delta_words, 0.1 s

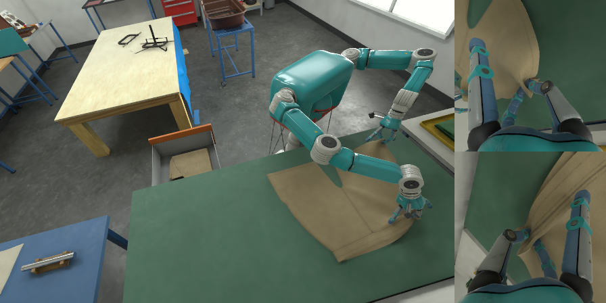R 637 891 352, 34 90 -27, -16 33 93, 1, tips 0 -6 123, 84 0 118, 0 8 122, -75 0 122. L 663 840 713, -22 94 -27, -26 21 94, 1, tips 0 -1 121, 85 0 118, 0 -15 122, -83 0 119. Base. Camera 1190, -9 76 65, 99 12 0

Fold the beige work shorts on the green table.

R right 5 away 2 tipaway 0 close 1t500525481i501500500m500468473r500500500 L right 2 up 1 away 2 tipaway 0 close 1t500480483i500500500m500532476r498500498 B500500499
